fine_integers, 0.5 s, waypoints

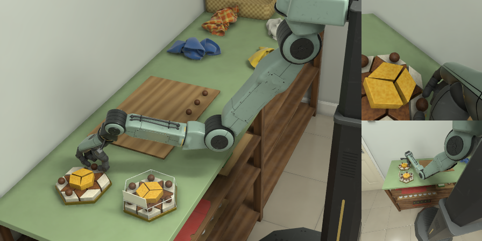R 736 242 808, 0 0 -100, 100 -8 0, 19, tips 23 30 129, 23 82 130, 8 52 88, -13 49 78. Base. Camera -228 1336 1996, 39 -72 -58, -90 -42 -8
73583,24232,80768,23012,21318,31,1858,2251,2970,12884,2296,8245,13003,830,5231,8827,-1320,4863,7846,0,0,0

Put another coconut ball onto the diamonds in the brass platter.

72583,21776,84442,23228,21155,-41,1865,2260,2981,12884,2244,8318,12995,831,5237,8850,-1319,4882,7871,2,1,-3
